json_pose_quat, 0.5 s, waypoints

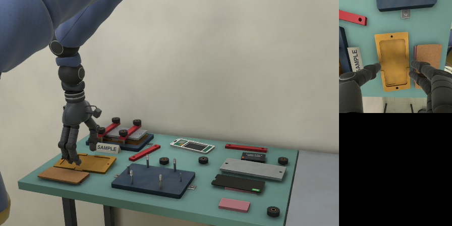R 537 237 851, 6 1 -100, -93 -37 -6, 74, tips 0 -49 177, 15 48 178, -15 47 178. Base. Camera -56 -875 1376, 62 72 -31, 75 -66 -2
{"arm": {"position": [0.537, 0.237, 0.851], "rotation": [0.023, -0.827, 0.561, -0.023], "gripper": 0.074, "thumb": [0.000, -0.049, 0.177], "index": [0.015, 0.048, 0.178], "middle": [-0.015, 0.047, 0.178]}, "base": [0.000, 0.000, 0.000]}

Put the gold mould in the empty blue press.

{"arm": {"position": [0.536, 0.236, 0.847], "rotation": [0.026, -0.867, 0.497, -0.020], "index": [0.015, 0.047, 0.178], "middle": [-0.015, 0.048, 0.178]}}
